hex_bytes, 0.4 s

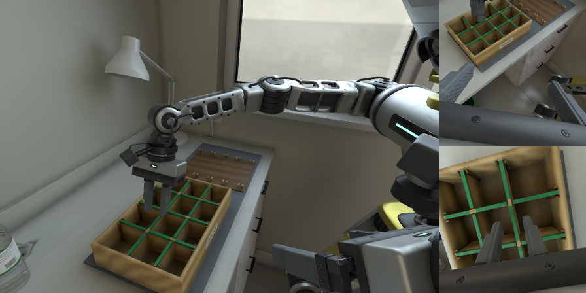R -133 381 405, -11 95 -29, -94 0 35, 30. L 132 225 183, -33 65 68, 93 14 33, 110. Camera 492, 2 47 88, 100 -4 0

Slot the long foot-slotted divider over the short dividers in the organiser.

9055DE4E0800800800B958007FF801800800800000
